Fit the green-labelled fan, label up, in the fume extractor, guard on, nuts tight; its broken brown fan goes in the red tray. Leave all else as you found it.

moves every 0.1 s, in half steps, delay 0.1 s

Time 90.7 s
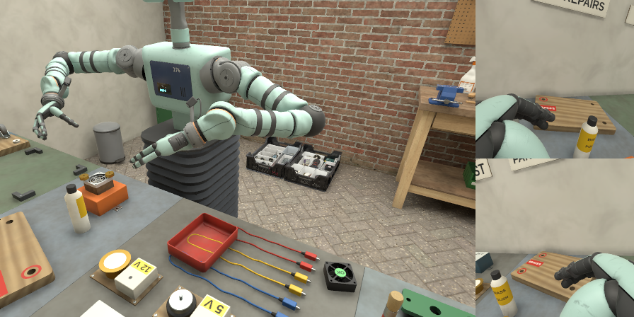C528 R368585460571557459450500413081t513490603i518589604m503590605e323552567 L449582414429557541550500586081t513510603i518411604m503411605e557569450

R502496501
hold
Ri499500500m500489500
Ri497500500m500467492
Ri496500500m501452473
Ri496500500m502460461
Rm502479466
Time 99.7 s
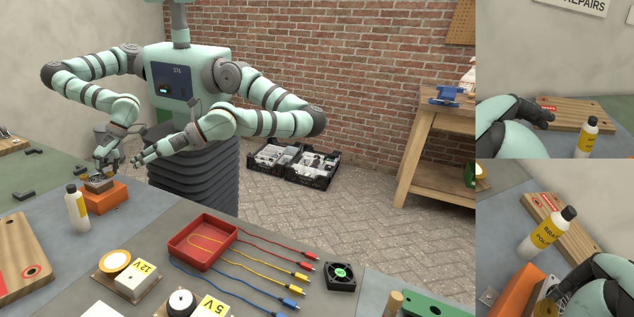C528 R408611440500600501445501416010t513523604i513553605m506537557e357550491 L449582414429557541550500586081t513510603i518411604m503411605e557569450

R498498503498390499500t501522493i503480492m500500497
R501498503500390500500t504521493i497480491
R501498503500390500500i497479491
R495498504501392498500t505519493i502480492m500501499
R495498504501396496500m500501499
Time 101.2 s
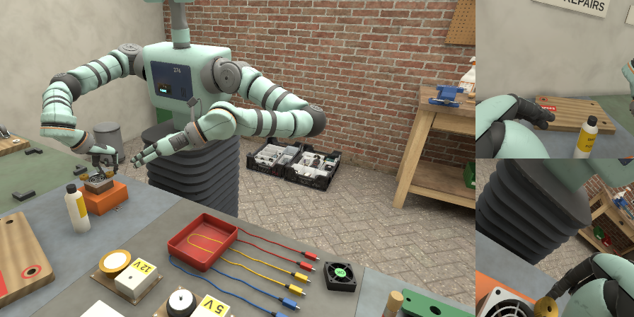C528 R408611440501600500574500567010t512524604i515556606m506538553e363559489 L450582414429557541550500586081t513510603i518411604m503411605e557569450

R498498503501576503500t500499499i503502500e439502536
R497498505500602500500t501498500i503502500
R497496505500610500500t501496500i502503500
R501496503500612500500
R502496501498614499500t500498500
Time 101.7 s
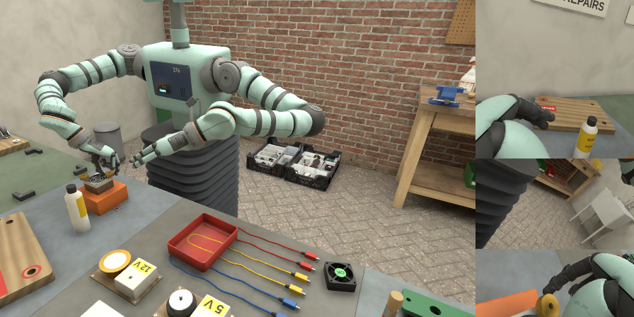C528 R407611440498600501600502496015t513521604i520560606m506538553e349559498 L449582415429558541550500586081t513510603i518411604m503411605e557569450

R502498501498608499500t500499500i499500500m500500501
R502496504499600497500t500499500i498500500m500499502
R503496507499598497500t500498500i496500499m500500505e490480508
R503496507498600499500m500500505e503516499
R502496501497606498500i496500500m500500505
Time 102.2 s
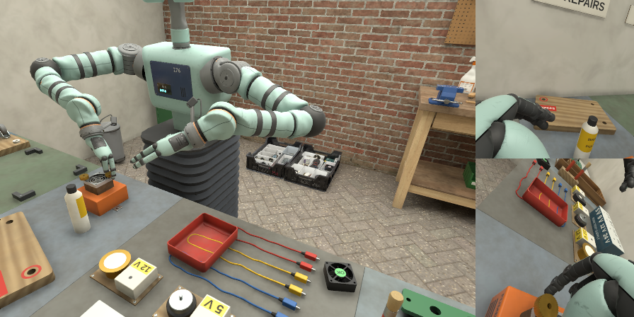C528 R408611441499600502552502415017t513519604i517561606m506537556e340550506 L449582414429557541550500586081t513510603i518411604m503411605e557569450

R500494500496610499500i497500500m500500504
R502496501497610501500t500499501i497500500m500499504
R502496501499610502500
R501496503502612501500t500503501i499495500e578472437
R499496502502612501500t500505500
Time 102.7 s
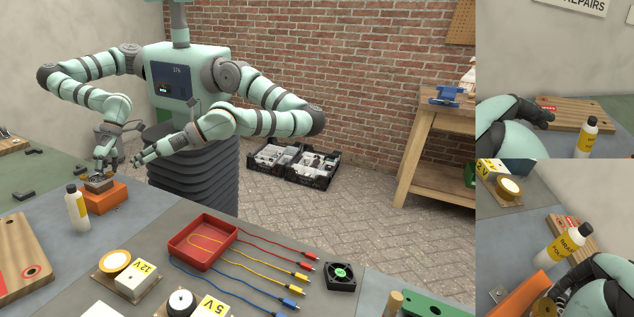C528 R408611440501600500454501411018t512518605i513561606m506536562e350553496 L449582414429557541550500586081t513510603i518411604m503411605e557569450

R498496503501594503500t500506500i499494500
R499496504499550504500t500503499i500498499
R499496504501516503500t502509498i501493498m500500499
Rt503517495i503485495m500500497
Rt503523492i503479492
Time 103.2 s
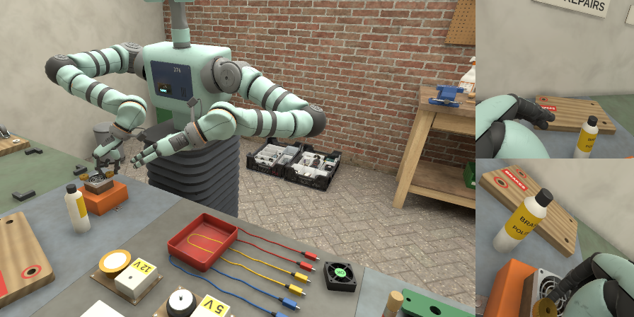C528 R408611440500600500415500448012t511522604i513555605m506536562e365545486 L449582414429557541550500586081t513510603i518411604m503411605e557569450

R499496502500482500500m500500497
R500498500501440498500t503523492i503480492m500500497
R499498502501404498500
R498496503498392499500m500500497
R498498503498390499500
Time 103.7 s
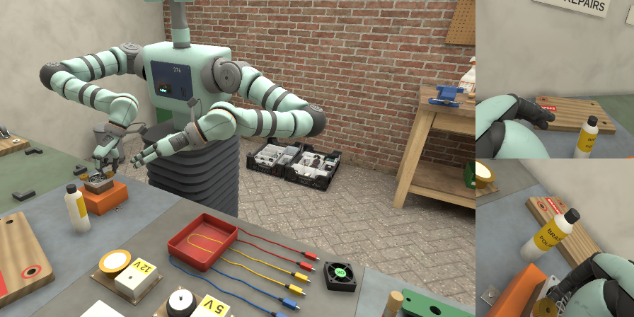C528 R408611440500600501451501413010t512523604i513554605m506536557e356551492 L449582414429557541550500586081t513510603i518411604m503411605e557569450

R499498504500390500500e434510559
R499498504500390500500m500500498
R499498504501392498500
R498498503501394498500
R498498503499398497500t500521493m500501499
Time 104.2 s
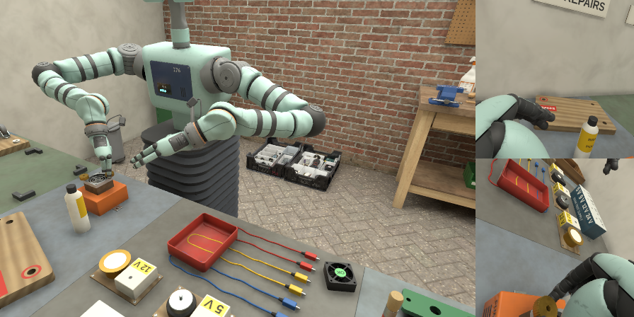C528 R408611440498600501550502413009t514524604i512555605m506536554e341553505 L449582414429557541550500586081t513510603i518411604m503411605e557569450

R496498502499400497500
R499498502502396497500
R499496502502390497500t499519493i504477491m500501499
R498496503501388498500
R499498504501390498500
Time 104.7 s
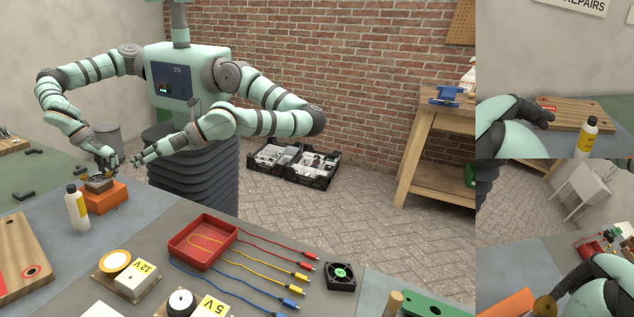C528 R408611440499600500600501494009t514525604i512556605m506538553e345558502 L449582414429557541550500586081t513510603i518411604m503411605e557569450

R499498504503390499500
R498496503502396501500t499514495i503482494
R499496502500438500500t501505499i501494499
R498496503499488502500t501500500i500501500
R497496505499544502500t501499500i500501500
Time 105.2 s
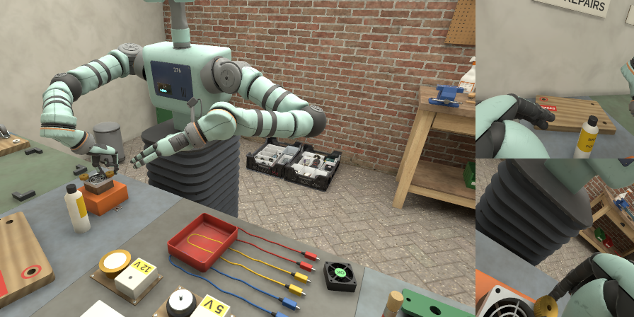C528 R408611440500600500574499567011t513524604i512557605m506538553e364559488 L450582414429557541550500586081t513510603i518411604m503411605e557569450

R498498503500586500500t500499500i500501500e432506541
R498498503500606500500t501498500i500502500
R499496504500612500500t501496500i500503500
R501496503498612499500
R502496501498612499500t500498500
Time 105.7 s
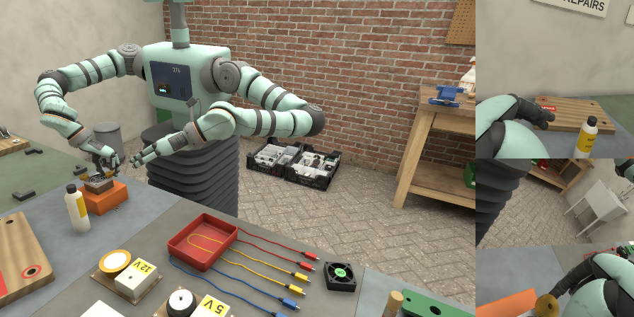C528 R408611440498600500599502489016t513521604i512561606m506538553e348559499 L449582414429557541550500586081t513510603i518411604m503411605e557569450

R501496503498608499500t499498500i500499500m500499503
R501496506499602497500m500500505
R503496507499600497500m500500505e497502505
R502496504498604499500t500499500m499500505
R500496500497608498500m499499504
